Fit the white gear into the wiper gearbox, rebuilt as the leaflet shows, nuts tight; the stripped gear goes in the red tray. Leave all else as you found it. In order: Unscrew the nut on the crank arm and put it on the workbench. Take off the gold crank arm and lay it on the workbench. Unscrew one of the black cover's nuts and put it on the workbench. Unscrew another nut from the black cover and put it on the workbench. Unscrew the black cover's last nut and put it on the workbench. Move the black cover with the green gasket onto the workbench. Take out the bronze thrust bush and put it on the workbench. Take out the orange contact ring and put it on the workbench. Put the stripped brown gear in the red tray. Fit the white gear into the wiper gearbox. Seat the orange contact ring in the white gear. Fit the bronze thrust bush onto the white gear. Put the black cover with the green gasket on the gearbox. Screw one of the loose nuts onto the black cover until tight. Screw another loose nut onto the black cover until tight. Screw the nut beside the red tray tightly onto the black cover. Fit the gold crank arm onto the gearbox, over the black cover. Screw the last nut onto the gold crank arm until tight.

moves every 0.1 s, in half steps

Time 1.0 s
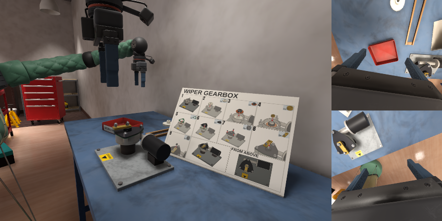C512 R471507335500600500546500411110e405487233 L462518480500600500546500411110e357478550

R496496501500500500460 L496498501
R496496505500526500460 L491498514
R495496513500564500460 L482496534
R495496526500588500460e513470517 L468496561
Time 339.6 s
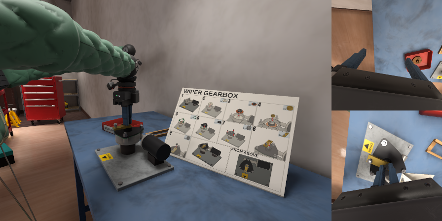C512 R465549397500600500538500593012e442487272 L433518541500600500546500411110e313485576

R498496499500608500500e506494513
R498496499500608500500
R496496499500598500510e505490515
R496496499500560500500
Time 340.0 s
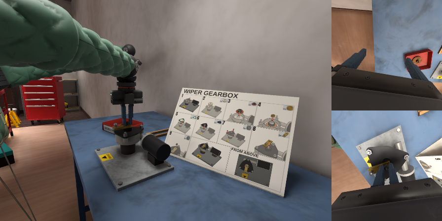C512 R465549397500600500589500546012e442485272 L433518541500600500546500411110e313485576

R498496499500522500500
hold
R497498501500492500500
R497498501500452500500
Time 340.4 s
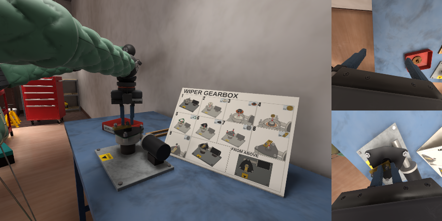C512 R465549397500600500595500530022e442485273 L433518541500600500546500411110e313485576

R498496499500412500500e509510512
R498496499500394500500
R496498499500390500500e507508509
R496498499500386500500
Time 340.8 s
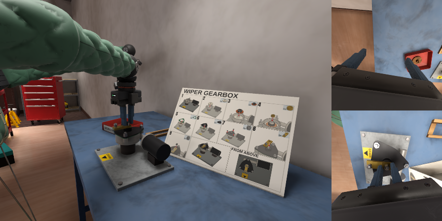C512 R465549397500600500549500587022e442487272 L433518541500600500546500411110e313485576

R498496499500388500500
R497496501500388500500e509508512
R497498501500390500500
R497496501501390498500e509510512
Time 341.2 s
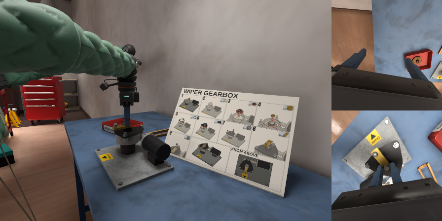C512 R465549397500600500468500595022e442488272 L433518541500600500546500411110e313485576

R498498499500390500500
R498496499500388500500e507506509
R498498499500390500500
R498496499500388500500
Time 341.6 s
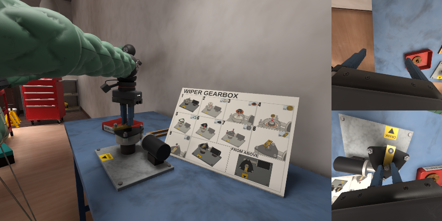C512 R465549397500600500408500539022e443490272 L433518541500600500546500411110e313485576

R496498499500390500500e506508506
R497498501500388500500
R497496501500388500500
R497496501500388500500e507508509
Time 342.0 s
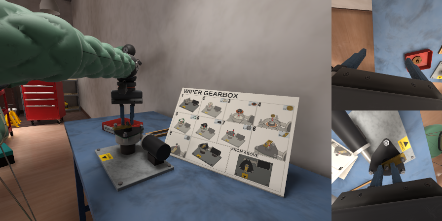C512 R465549397500600500409500459022e443492272 L433518541500600500546500411110e313485576

R498496499500388500500
R498496499500388500500e506506506
R496498499500396500500
R496498499500436500500
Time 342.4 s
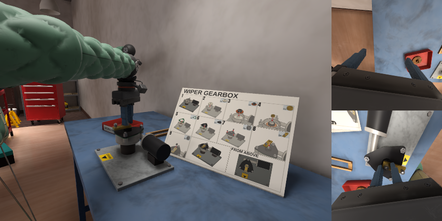C512 R465549397500600500460500409022e443493272 L433518541500600500546500411110e313485576

R498498499500476500500
hold
R497496501500500500478
hold
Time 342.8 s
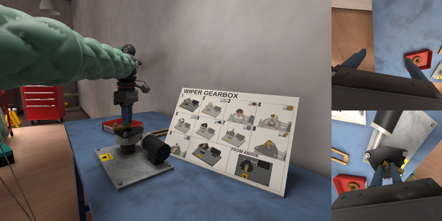C512 R465549397500600500478500402016e443494272 L433518541500600500546500411110e313485576

hold
hold
hold
hold
R498498499500544500500e506496513
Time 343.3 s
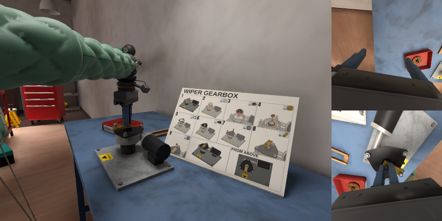C512 R465549397500600500478500402012e443494272 L433518541500600500546500411110e313485576

R498498499500586500500
R498498499500598500500
R498498499500600500500e505492510
R498498499500604500500
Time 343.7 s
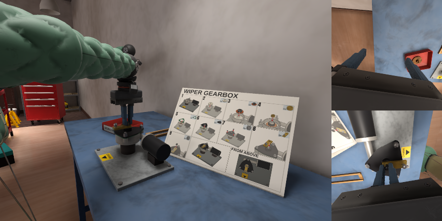C512 R465549397500600500421500439012e443492272 L433518541500600500546500411110e313485576

R498498499500602500500
R498498499500600500500e505492510
R498498499500600500500
R496498499500602500500
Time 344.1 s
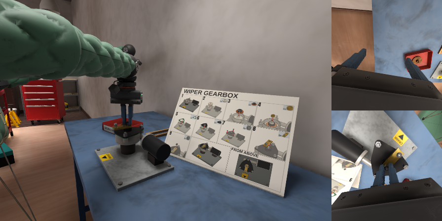C512 R465549397500600500401500512012e443490272 L433518541500600500546500411110e313485576

R496498499500600500500e506496513
R496498499500602500500
R496498499500604500500
R496498499500600500500e505492515
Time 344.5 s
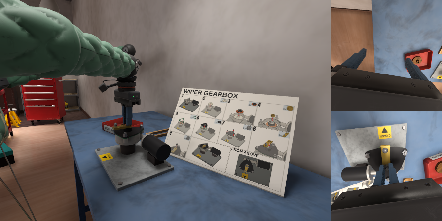C512 R465549397500600500437500577012e442490272 L433518541500600500546500411110e313485576

R496498499500596500500
R496498499500574500500
R496498499500550500500
R496498499500540500500
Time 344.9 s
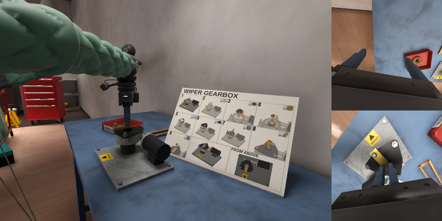C512 R465549397501600500488500599012e442488272 L433518541500600500546500411110e313485576

R496498499499538502500e507494515
R496498499499536502500
R496498499500536500500
R496498499500536500500
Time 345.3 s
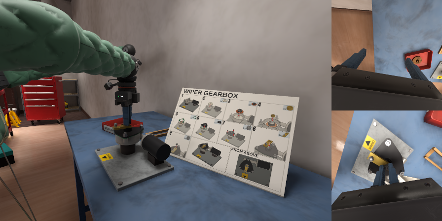C512 R465549397500600500516500599012e442487272 L433518541500600500546500411110e313485576

R496498499500534500500
R496498499500522500500
hold
hold
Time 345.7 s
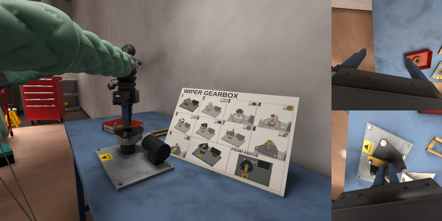C512 R465549397500600500531499595012e442487272 L433518541500600500546500411110e313485576

R496498499500500500510
hold
hold
R498496499
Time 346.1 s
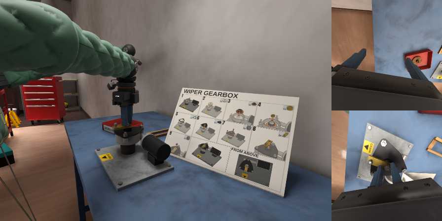C512 R465549397500600500532499595022e442487272 L433518541500600500546500411110e313485576

hold
hold
R497498501
hold
hold
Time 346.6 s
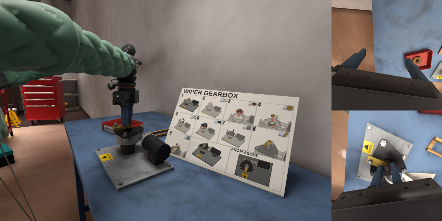C512 R465549397500600500532500595022e442487272 L433518541500600500546500411110e313485576

R498478499
R496456499500496500540
R492438497500478500540e500478511
R486424491498454499540e496472505
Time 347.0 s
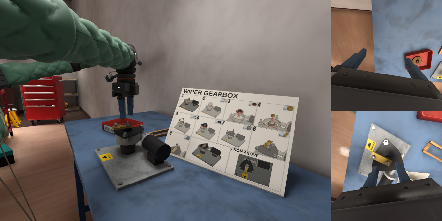C512 R464540396500600500520500598059e441485272 L433518541500600500546500411110e313485576

R472420482498432499540
R461428473500420500540
R452448466499414502523
R450468461499412502500e484508473
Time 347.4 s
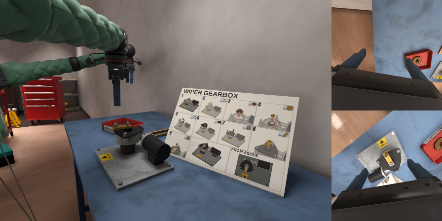C512 R456526390500600500460500592110e437483267 L433518541500600500546500411110e313485576

R460486469500414500500e488510479
R471494479500420500500e495510490
R484498490499448502500
R494498498
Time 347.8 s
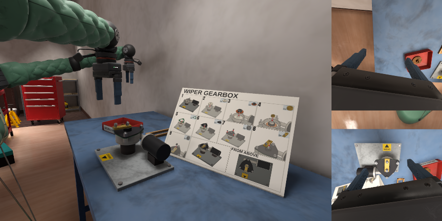C512 R451526386500600500423500564110e434485262 L433518541500600500546500411110e313485576

R497498501500498500500
hold
hold
hold
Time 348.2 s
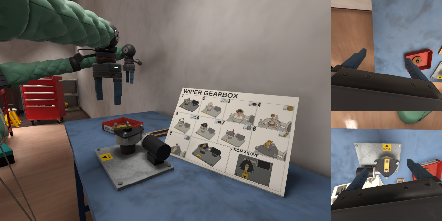C512 R451526386500600500423500564110e434485262 L433518541500600500546500411110e313485576

hold
hold
hold
hold
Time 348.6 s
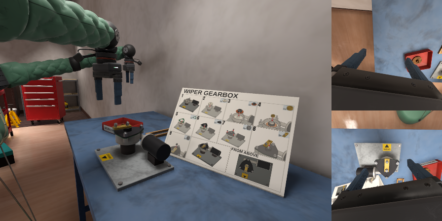C512 R451526386500600500423500564110e434485262 L433518541500600500546500411110e313485576

hold
hold
hold
hold
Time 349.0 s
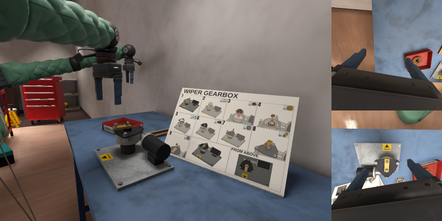C512 R451526386500600500423500564110e434485262 L433518541500600500546500411110e313485576

done
